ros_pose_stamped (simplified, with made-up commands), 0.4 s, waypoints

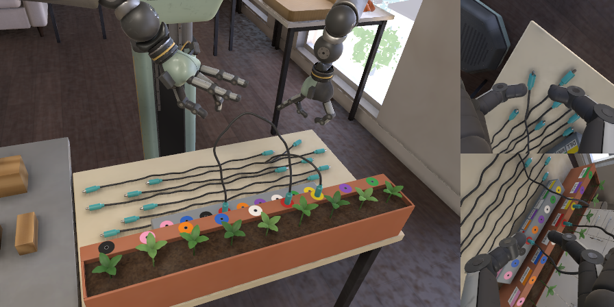R 499 -37 250, 34 54 -77, 56 54 62, 27, tips 0 -24 145, 23 103 129, 0 21 147, -23 99 132. L 403 332 83, -1 1 -100, 87 49 0, 24, tips 0 22 129, 23 -100 131, 0 -20 130, -23 -101 131. Base. Camera 1162 -278 711, -70 32 -64, 36 93 7
right_pose: {position: {x: 0.4987, y: -0.0374, z: 0.2498}, orientation: {x: 0.345, y: 0.876, z: 0.330, w: 0.063}}
right_gripper: {position: 0.0274}
right_thumb: {thumb_x: 0.0000, thumb_y: -0.0236, thumb_z: 0.1446}
right_index: {index_x: 0.0230, index_y: 0.1031, index_z: 0.1286}
right_middle: {middle_x: 0.0000, middle_y: 0.0215, middle_z: 0.1467}
right_ring: {ring_x: -0.0230, ring_y: 0.0993, ring_z: 0.1321}
left_pose: {position: {x: 0.4025, y: 0.3319, z: 0.0831}, orientation: {x: -0.503, y: -0.864, z: -0.001, w: 0.006}}
left_gripper: {position: 0.0239}
left_thumb: {thumb_x: 0.0000, thumb_y: 0.0221, thumb_z: 0.1290}
left_index: {index_x: 0.0230, index_y: -0.1001, index_z: 0.1314}
left_middle: {middle_x: 0.0000, middle_y: -0.0195, middle_z: 0.1304}
left_ring: {ring_x: -0.0230, ring_y: -0.1009, ring_z: 0.1307}
base: {forward: 0.0000, left: 0.0000, turn_left: 0.000}

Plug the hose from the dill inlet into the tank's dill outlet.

right_pose: {position: {x: 0.4987, y: -0.0369, z: 0.2491}, orientation: {x: 0.345, y: 0.876, z: 0.330, w: 0.063}}
right_gripper: {position: 0.0276}
right_thumb: {thumb_x: 0.0000, thumb_y: -0.0235, thumb_z: 0.1444}
right_index: {index_x: 0.0230, index_y: 0.1034, index_z: 0.1291}
right_middle: {middle_x: 0.0000, middle_y: 0.0220, middle_z: 0.1465}
right_ring: {ring_x: -0.0230, ring_y: 0.1028, ring_z: 0.1286}
left_pose: {position: {x: 0.4028, y: 0.3269, z: 0.0813}, orientation: {x: -0.510, y: -0.860, z: -0.001, w: 0.007}}
left_thumb: {thumb_x: 0.0000, thumb_y: 0.0218, thumb_z: 0.1290}
left_index: {index_x: 0.0230, index_y: -0.1033, index_z: 0.1283}
left_middle: {middle_x: 0.0000, middle_y: -0.0199, middle_z: 0.1306}
left_ring: {ring_x: -0.0230, ring_y: -0.1028, ring_z: 0.1286}
base: {forward: 0.0001, left: -0.0001, turn_left: 0.000}
